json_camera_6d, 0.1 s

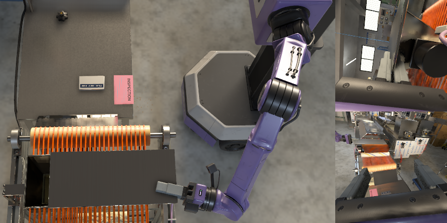R -112 -609 1330, -33 92 -22, -88 -38 -29, 94. L -20 215 1251, -97 -22 -1, -9 38 92, 8. Camera 2195, 9 -38 -92
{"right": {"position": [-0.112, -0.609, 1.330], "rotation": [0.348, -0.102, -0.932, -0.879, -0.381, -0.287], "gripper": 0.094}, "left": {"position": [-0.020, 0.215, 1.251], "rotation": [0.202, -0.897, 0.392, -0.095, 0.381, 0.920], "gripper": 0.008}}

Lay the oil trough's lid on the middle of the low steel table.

{"right": {"position": [-0.112, -0.608, 1.329], "rotation": [0.348, -0.103, -0.932, -0.879, -0.381, -0.287], "gripper": 0.094}, "left": {"position": [-0.019, 0.186, 1.230], "rotation": [0.201, -0.895, 0.398, -0.162, 0.371, 0.915], "gripper": 0.000}}
